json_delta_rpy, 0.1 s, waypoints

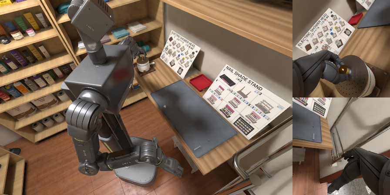R 379 -199 138, 0 0 -100, 100 0 0, 81, tips 13 -10 103, 18 89 104, 3 90 105, -11 90 102, -24 88 86. L -48 694 146, -1 -1 -100, -94 -35 1, 22, tips 13 -23 104, 19 -58 105, 5 -57 105, -8 -34 49, -18 -34 44. Base. Camera 399 -407 925, -26 60 -75, 96 27 -11

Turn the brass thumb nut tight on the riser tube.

{"right": {"position": {"x": 0.3, "y": -0.2, "z": -0.1}, "thumb": {"thumb_x": -0.1, "thumb_y": 0.1, "thumb_z": 0.0}}, "left": {"position": {"x": 1.7, "y": -0.7, "z": 1.3}, "rotation": {"roll": 0.4, "pitch": -0.9, "yaw": -12.5}, "grip": 0.09, "thumb": {"thumb_x": 1.8, "thumb_y": -14.7, "thumb_z": -4.4}, "index": {"index_x": -0.8, "index_y": 8.1, "index_z": -2.0}, "middle": {"middle_x": -0.1, "middle_y": 4.9, "middle_z": -2.1}, "ring": {"ring_x": -1.0, "ring_y": -1.6, "ring_z": -1.4}, "little": {"little_x": -0.1, "little_y": -1.6, "little_z": -0.4}}, "base": {"forward": -0.2, "left": -0.1, "turn_left": 0.0}}
